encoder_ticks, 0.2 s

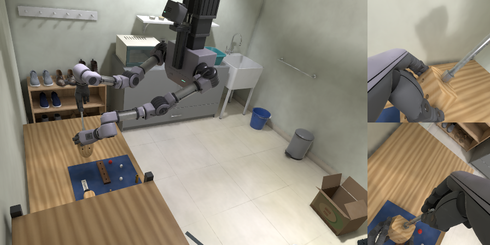R joints 64 -14 47 -13 -114 114, 673 -138 379, 14 49 -86, -23 -83 -51, 0, tips 14 39 124, 21 54 125, 5 55 125, -12 43 56, -28 40 51. L joints 55 -14 33 38 -57 -5, 694 -52 246, -21 -65 -73, -95 30 1, 73, tips 14 -5 124, 25 -92 128, 5 -93 126, -15 -91 121, -31 -61 109. Torso joints 626. Base. Camera 1201 1080 1200, -64 -54 -54, -72 67 18
2777,1886,2580,1900,754,3340,0,14,39,124,21,54,125,5,55,125,-12,43,56,-28,40,51,2671,1889,2427,2483,1402,1990,73,14,-5,124,25,-92,128,5,-93,126,-15,-91,121,-31,-61,109,626,0,0,2048

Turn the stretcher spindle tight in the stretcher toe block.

2777,1886,2582,1900,755,3337,0,16,48,121,21,50,123,5,50,123,-12,43,55,-27,40,51,2674,1890,2425,2484,1403,1992,58,17,-41,119,24,-80,130,5,-81,125,-15,-88,122,-32,-62,110,626,0,0,2048
